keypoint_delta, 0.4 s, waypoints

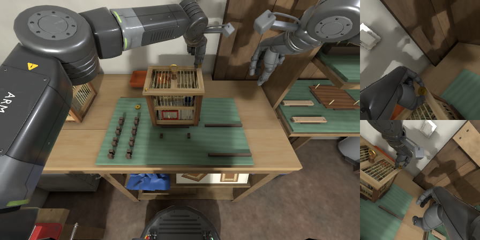R 229 268 376, 0 100 0, 0 0 100, 30, tips 15 24 125, 24 69 125, 6 69 125, -10 40 66, -21 39 60. L 76 337 560, 3 100 4, -26 5 -96, 8, tips 9 -30 124, 22 -62 125, 7 -44 69, -10 -42 61, -22 -40 56. Base. Head 0 50. Camera 1396, 0 79 62, 100 0 0

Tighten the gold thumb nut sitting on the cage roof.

R500500500500500495500500504t500500500i500500500m500501500r500500500l500500500 L499500500502500508498501493t493495500i506505500m500500499r500500500l501500499 B500500500
